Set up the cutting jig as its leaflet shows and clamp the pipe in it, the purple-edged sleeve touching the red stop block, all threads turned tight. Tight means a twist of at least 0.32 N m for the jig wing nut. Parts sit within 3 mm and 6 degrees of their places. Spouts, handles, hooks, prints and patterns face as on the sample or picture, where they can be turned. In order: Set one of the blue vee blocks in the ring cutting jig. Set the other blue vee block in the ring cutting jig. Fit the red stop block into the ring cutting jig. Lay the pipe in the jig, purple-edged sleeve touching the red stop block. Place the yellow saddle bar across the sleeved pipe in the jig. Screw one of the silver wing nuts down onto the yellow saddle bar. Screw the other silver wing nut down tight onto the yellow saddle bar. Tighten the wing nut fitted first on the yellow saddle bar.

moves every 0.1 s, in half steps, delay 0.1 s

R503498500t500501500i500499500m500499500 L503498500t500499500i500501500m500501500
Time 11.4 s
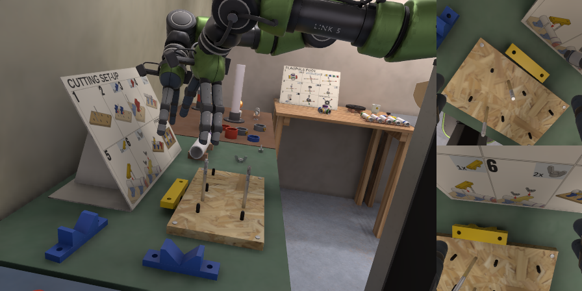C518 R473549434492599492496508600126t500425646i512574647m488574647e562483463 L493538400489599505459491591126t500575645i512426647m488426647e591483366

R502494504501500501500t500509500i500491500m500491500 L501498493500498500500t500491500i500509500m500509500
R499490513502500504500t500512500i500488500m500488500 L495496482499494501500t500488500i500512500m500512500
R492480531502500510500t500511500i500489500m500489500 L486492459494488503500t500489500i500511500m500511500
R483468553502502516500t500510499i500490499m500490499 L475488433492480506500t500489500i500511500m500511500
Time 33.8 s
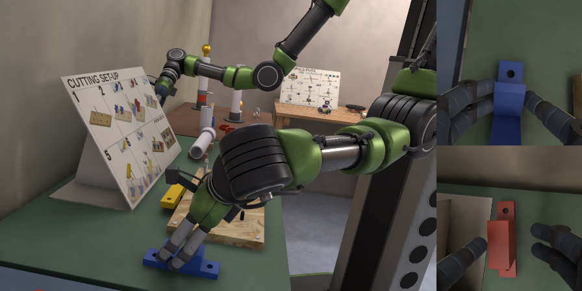C518 R447568520467592481493518598045t500468645i512530646m488530646e548521525 L490581359452587508516500599025t500520645i512479647m488479647e586526385

L527456553i500513496
L539454578
L548458600
L556462616500498500500
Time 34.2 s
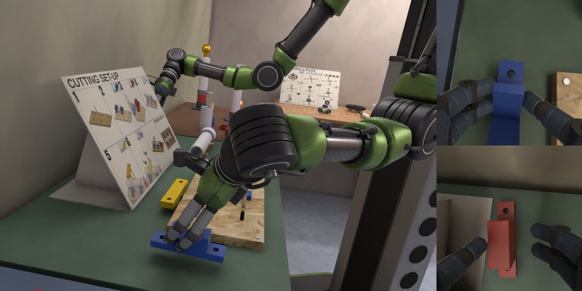C518 R447568520467592481493518598045t500468645i512530646m488530646e548521525 L492576366452587508516500599024t500520645i512479646m488479647e591528389

L557468623
L556476619
L548486600
L539496578
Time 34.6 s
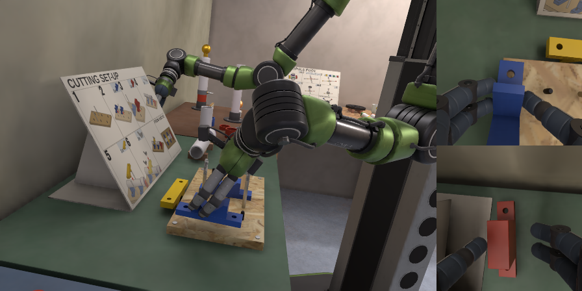C518 R447568520467592481493518598045t500468645i512530646m488530646e548521525 L502570386452588507515501599024t500520645i512479646m488479647e606532401

L526506552
L515510528
L507508513
L504506504
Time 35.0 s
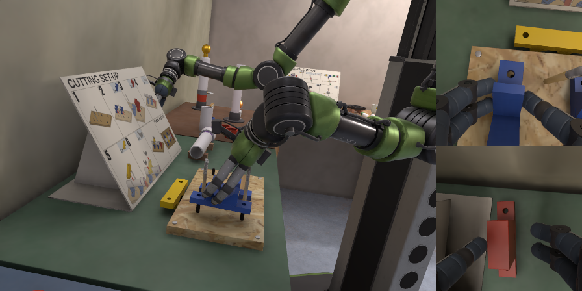C518 R447568520467592481493518598045t500468645i512530646m488530646e548521525 L505571395452588507515501599024t500520645i512479646m488479647e610533403

Lt500486495m500514495
hold
hold
R501500496t500503500i500498500m500498500 L503500500499498499500
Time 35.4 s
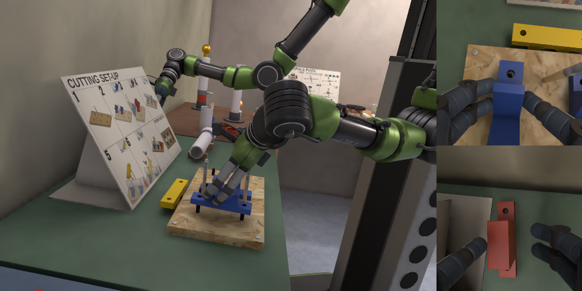C518 R447568520467592481493518598045t500468645i512530646m488530646e548521525 L506572395452587507515500599024t500520645i512479646m488479646e610533403

R501504493t500504499 L501502501496496499500
R500510486t500502500 L500506503494496497500
R499514480t500505499i500497500m500497500 L500512503491496497500
R498518476t500499500i500501500m500501500 L500520500
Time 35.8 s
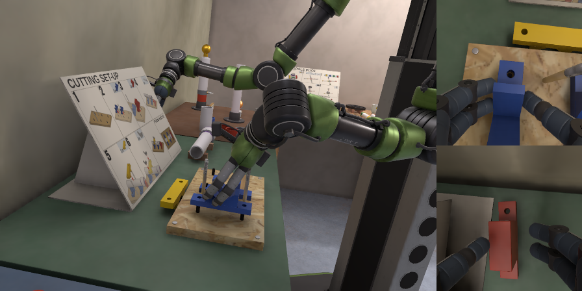C518 R447569519467592481493518598040t500471645i512528646m488528646e548521525 L505572395453588505514502599024t500520645i512479646m488479646e611533403

R498522476t500505499i500496500m500496500 L503526500
R499526480t500498501i500500501m500500501 L501526499
R501530487 L503524500
R501532493
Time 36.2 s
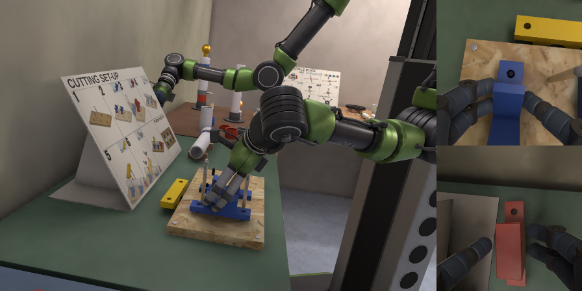C518 R446573516467592481493518598037t500473645i512527647m488527647e547521524 L505576395454589502513504599024t500520645i512479646m488479646e611533403

R503532497i500501500m500501500
R501526499
R503518500
R503510500 L501500499
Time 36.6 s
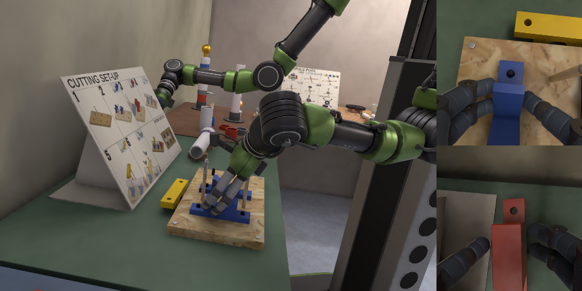C518 R446578515467592481493518598040t500471646i512528647m488528647e547521524 L505578395453588502513504599024t500520645i512479646m488479646e611533404

hold
hold
hold
Rt500504500i500495500m500495500 Lt500490497i500510497m500511497
Rt500505500 Lt500496499i500504499m500504499
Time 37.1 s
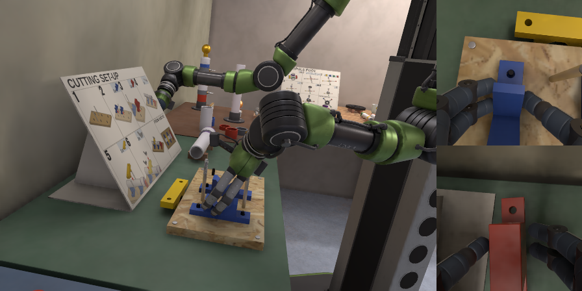C518 R446579515467592481493518598040t500471646i512528647m488528647e547521524 L505578395453589502513504599024t500520645i512479646m488479646e611533404

R501498499t500505500i500495500m500495500 L501494499t500501500i500499500m500499500
Rt500505500i500494500m500494500 L500486500t500502500i500498500m500498500
Rt500505500i500495500m500495500 L499472499501498499500t500503500i500497500m500497500
Rt500501500i500494500m500494500 L496456496501494499500t500504500i500496500m500496500
